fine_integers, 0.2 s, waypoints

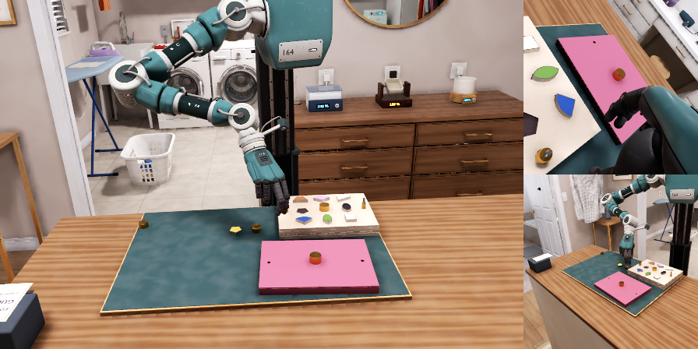R 416 -174 976, 0 1 -100, 98 21 0, 57, tips 15 11 125, 24 83 125, 6 83 125, -10 40 66, -21 39 59. Base. Camera 1406 -462 1495, -89 24 -39, 27 96 -4
41603,-17374,97618,-19730,-24332,-117,5650,1507,1117,12467,2371,8266,12547,609,8269,12526,-963,3995,6578,-2140,3875,5913,0,0,0

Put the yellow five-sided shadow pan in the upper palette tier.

40205,-20761,97571,-21390,-22912,-62,5043,1503,1429,12468,2364,7884,12530,611,7966,12525,-983,3999,6619,-2120,3870,5902,-14,-6,2
